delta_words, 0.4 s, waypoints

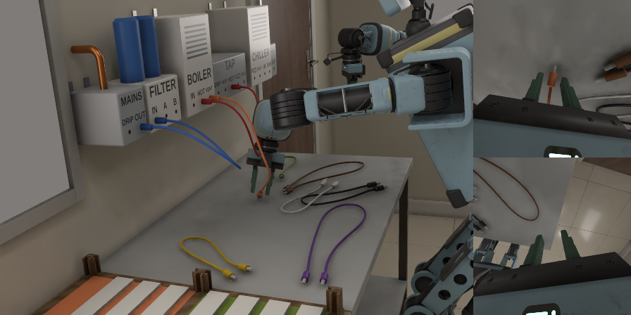R 388 383 2001, 0 100 -1, -5 1 100, 35. L 30 580 1628, -23 95 -22, 97 24 0, 35. Base. Camera 613, -2 28 96, 100 7 0

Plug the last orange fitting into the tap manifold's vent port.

R right 0 L left 1 down 7 near 3 tipaway 0 B500500500
